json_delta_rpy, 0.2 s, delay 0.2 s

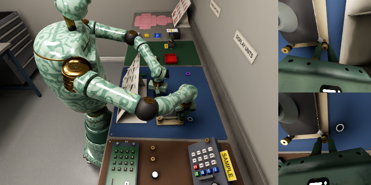R 534 -294 62, 0 0 -100, 100 -5 0, 20. L 439 -102 63, 0 0 -100, -86 52 0, 20. Base. Camera 215 -793 848, 11 69 -71, 98 -20 -5

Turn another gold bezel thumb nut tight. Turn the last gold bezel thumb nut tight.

{"right": {"rotation": {"roll": 0.0, "pitch": 0.0, "yaw": -19.7}, "grip": 0.16}, "left": {"position": {"x": -0.2, "y": 0.6, "z": -0.1}, "rotation": {"roll": 0.1, "pitch": 0.0, "yaw": -21.7}, "grip": 0.16}}
